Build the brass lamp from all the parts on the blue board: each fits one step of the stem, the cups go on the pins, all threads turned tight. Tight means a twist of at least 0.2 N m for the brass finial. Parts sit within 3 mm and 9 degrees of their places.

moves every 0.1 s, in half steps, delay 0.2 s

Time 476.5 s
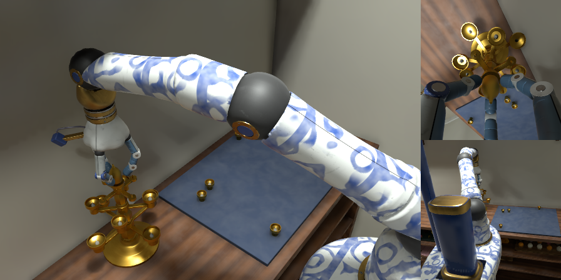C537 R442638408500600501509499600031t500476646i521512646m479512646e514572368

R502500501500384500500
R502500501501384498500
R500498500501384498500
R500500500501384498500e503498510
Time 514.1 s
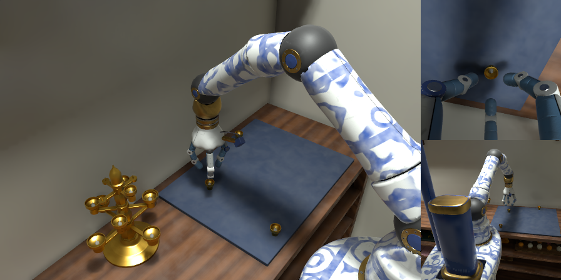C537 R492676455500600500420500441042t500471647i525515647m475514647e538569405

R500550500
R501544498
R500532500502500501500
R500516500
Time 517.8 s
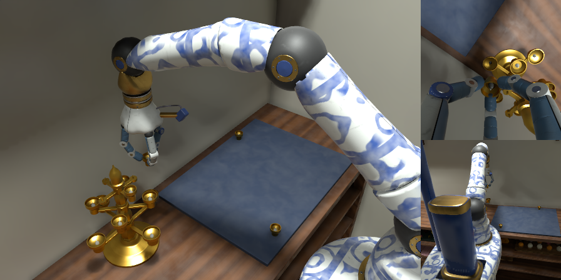C537 R456638423500600502449501414022t500481646i516510646m484509646e529563387

R481518485
R493518495
hold
hold
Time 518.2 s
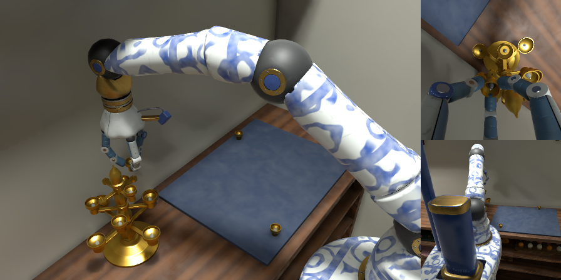C537 R449638417501600502452502412022t500481646i516510646m484509646e524567384

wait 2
R500504500
R500508500
R500512500
R500510500
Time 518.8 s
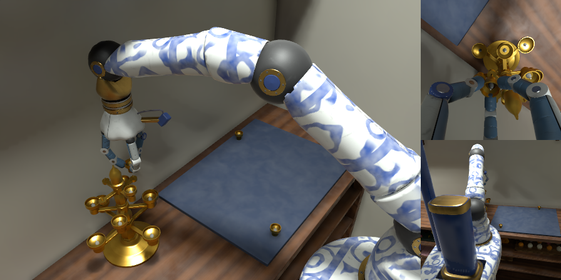C537 R449638417500600502452502412022t500481646i516510646m484509646e523567384

R500510500
R500510500
R500512500
R500512500
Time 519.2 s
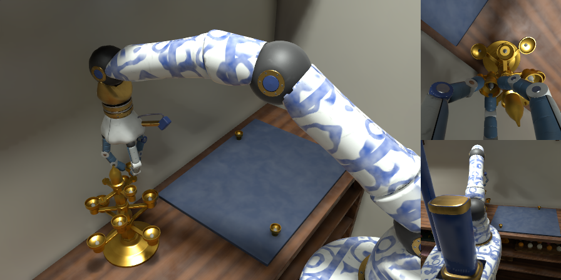C537 R449641417500600502452502412022t500481646i516510646m484509646e523567384

R500510500
R500508500
R502506501
hold
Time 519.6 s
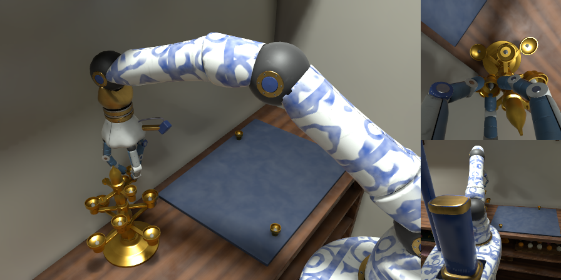C537 R449643417500600502452502412022t500481646i516510646m484509646e523568384

hold
Ri489492494m514494493
Rt500505498i494496497m507497497
Rt500499500i499500500m500499500
Ri500501500m499500500
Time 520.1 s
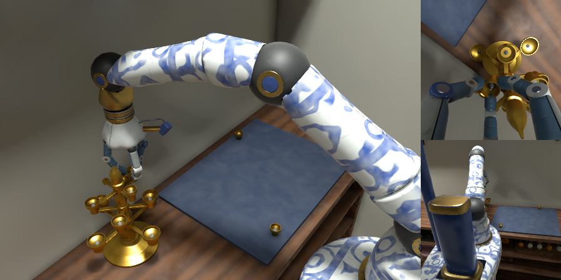C537 R449644417500600502452502412022t500481646i516510646m484509646e523568384

Rt500498500i501501500m498500500
Rt500498500i502501500m498501500
Rt500498500
Ri502501500
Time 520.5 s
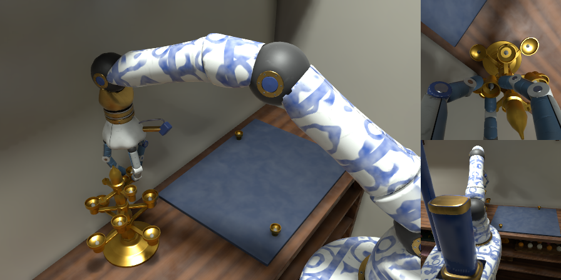C537 R449644417500600502452502412026t500479646i518511646m482510647e523568384

Rm498501500
Rt500499500
Ri501500500m499501500
hold
Rm500501500
Rt500499500
R503488502t500495500i505503500m495503500
R506472509t500495500
R518476530500508500500m496502500
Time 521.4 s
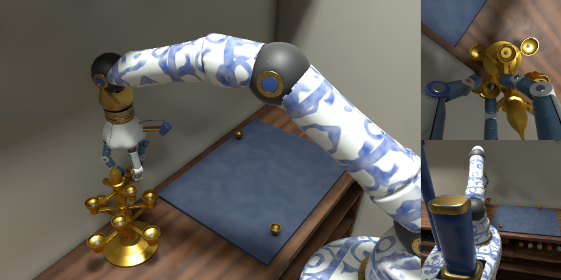C537 R449644417500600502452502412031t500476646i520512647m479512647e523568384

R534498556499522502500
R550524582499538502500
R562540597499554502500
R566550605500566500500
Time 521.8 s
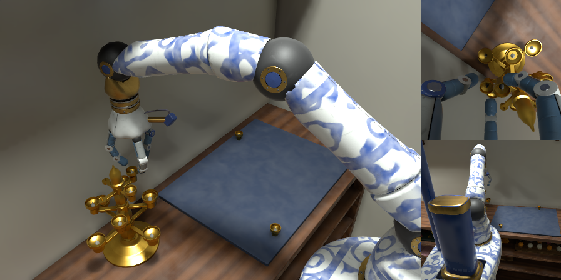C537 R453641423500600502446501416042t500471646i525515647m475514647e525566387

R566554607499574502500
R566554607499578502500
R567554606500578500500
R566554605500576500500
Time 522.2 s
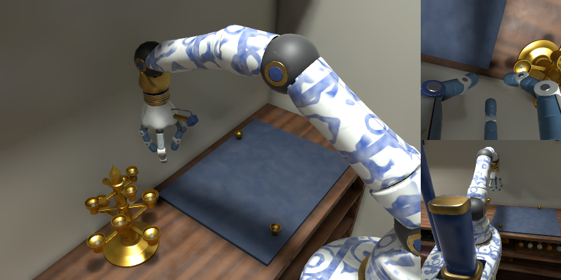C537 R466651444500600501414500449042t500471646i525515647m475514647e529569396

R566556605500574500500
R562558600502564501500
R554564587502552501500
R540562562502534501500
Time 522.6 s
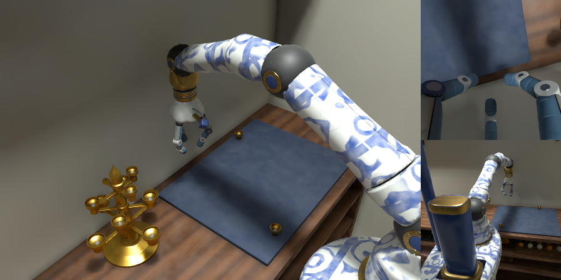C537 R480662467500600499400500503042t500471646i525515647m475514647e531580407

R520554534502516501500
R506534512
R502514504
R502502501500500500500
